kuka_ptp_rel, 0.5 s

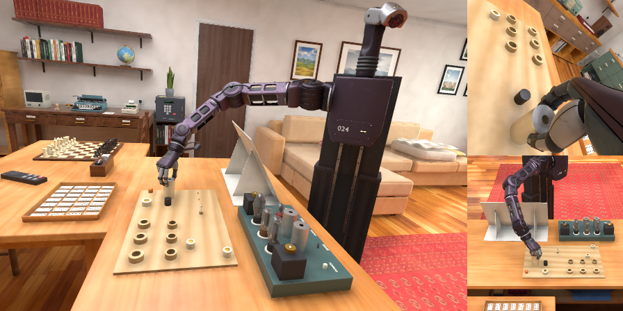R joints 73 86 -115 64 156 -26 -69, 393 -586 874, 1 0 -100, 100 6 1, 33, tips 12 14 104, 20 60 105, 5 59 105, -8 34 49, -18 34 44. Torso joints 723. Base. Camera 1074 27 1259, -85 -44 -28, -48 88 8

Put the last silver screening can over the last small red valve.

PTP_REL {A1 6.52, A2 5.27, A3 0.93, A4 8.55, A5 -17.54, A6 -1.74, A7 12.85}
GRIP(18.0)
SET_ring({ring_x -0.5, ring_y 0.9, ring_z -0.9})
SET_little({little_x -0.3, little_y 1.0, little_z -1.0})
